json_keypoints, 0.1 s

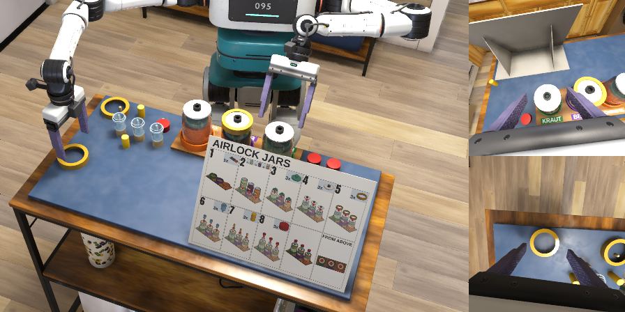R 506 -528 85, -1 1 -100, -93 38 1, 105. L 482 62 199, 56 -18 -81, -30 -95 0, 103. Base. Camera 1689 -67 1318, -69 0 -73, -4 100 4
{"right": {"points": [506.4, -529.5, 204.7, 563.6, -551.8, 84.1, 447.5, -504.5, 85.4]}, "left": {"points": [415.2, 83.8, 296.1, 463.4, 3.7, 198.8, 501.0, 121.3, 198.8]}, "base": [0.0, 0.0, 0.000]}

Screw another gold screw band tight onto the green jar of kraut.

{"right": {"points": [508.7, -538.0, 189.6, 567.7, -557.3, 69.3, 448.6, -518.2, 70.0]}, "left": {"points": [415.4, 84.1, 296.0, 463.6, 4.0, 198.7, 501.1, 121.6, 198.7]}}
